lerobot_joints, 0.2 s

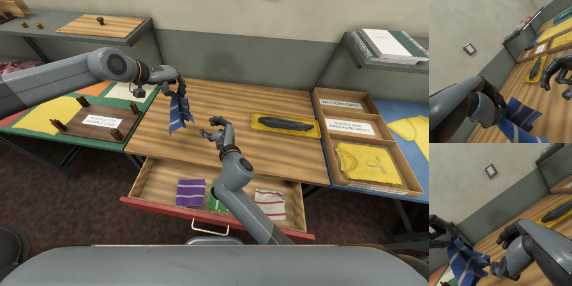R joints -9 12 -45 117 -48 -40 129, 505 22 960, 58 75 -31, 79 -61 0, 39, tips 17 20 123, 26 75 125, 6 75 125, -13 40 67. L joints 62 78 -66 100 -69 31 154, 592 128 1032, 18 -19 -97, -64 72 -26, 0, tips 17 -43 121, 24 -57 124, 6 -54 123, -14 -42 56. Torso joints 662. Base. Head 0 55. Camera 122 0 1406, 57 0 -82, 0 -100 0
{"right_j1.pos": -9.4, "right_j2.pos": 12.1, "right_j3.pos": -45.1, "right_j4.pos": 117.0, "right_j5.pos": -47.5, "right_j6.pos": -40.0, "right_j7.pos": 129.2, "right_grip.pos": 40, "right_thumb_x.pos": 16.8, "right_thumb_y.pos": 19.8, "right_thumb_z.pos": 123.4, "right_index_x.pos": 26.1, "right_index_y.pos": 74.9, "right_index_z.pos": 124.7, "right_middle_x.pos": 5.6, "right_middle_y.pos": 74.9, "right_middle_z.pos": 124.5, "right_ring_x.pos": -13.1, "right_ring_y.pos": 40.2, "right_ring_z.pos": 66.5, "left_j1.pos": 62.1, "left_j2.pos": 78.2, "left_j3.pos": -66.2, "left_j4.pos": 99.7, "left_j5.pos": -69.1, "left_j6.pos": 31.3, "left_j7.pos": 154.2, "left_grip.pos": 0, "left_thumb_x.pos": 17.2, "left_thumb_y.pos": -43.3, "left_thumb_z.pos": 121.1, "left_index_x.pos": 24.5, "left_index_y.pos": -57.5, "left_index_z.pos": 124.1, "left_middle_x.pos": 5.6, "left_middle_y.pos": -54.1, "left_middle_z.pos": 122.9, "left_ring_x.pos": -13.5, "left_ring_y.pos": -42.5, "left_ring_z.pos": 56.3, "t1.pos": 661.9, "forward.pos": 0.0, "left.pos": 0.0, "turn_left.pos": 0.0, "pan.pos": -0.1, "tilt.pos": 55.0}

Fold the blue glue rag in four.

{"right_j1.pos": -5.2, "right_j2.pos": 12.1, "right_j3.pos": -46.4, "right_j4.pos": 115.0, "right_j5.pos": -47.3, "right_j6.pos": -42.3, "right_j7.pos": 131.6, "right_grip.pos": 41, "right_thumb_x.pos": 17.2, "right_thumb_y.pos": 18.5, "right_thumb_z.pos": 123.4, "right_index_x.pos": 26.3, "right_index_y.pos": 74.9, "right_index_z.pos": 124.7, "right_middle_x.pos": 5.6, "right_middle_y.pos": 74.8, "right_middle_z.pos": 124.6, "right_ring_x.pos": -13.2, "right_ring_y.pos": 40.5, "right_ring_z.pos": 66.5, "left_j1.pos": 62.1, "left_j2.pos": 78.2, "left_j3.pos": -66.1, "left_j4.pos": 99.7, "left_j5.pos": -69.0, "left_j6.pos": 31.4, "left_j7.pos": 154.1, "left_grip.pos": 0, "left_thumb_x.pos": 19.3, "left_thumb_y.pos": -54.4, "left_thumb_z.pos": 116.8, "left_index_x.pos": 23.5, "left_index_y.pos": -49.1, "left_index_z.pos": 121.1, "left_middle_x.pos": 5.6, "left_middle_y.pos": -48.9, "left_middle_z.pos": 120.0, "left_ring_x.pos": -13.4, "left_ring_y.pos": -42.1, "left_ring_z.pos": 56.9, "t1.pos": 661.6, "forward.pos": 0.0, "left.pos": 0.0, "turn_left.pos": 0.0, "pan.pos": 0.0, "tilt.pos": 55.0}
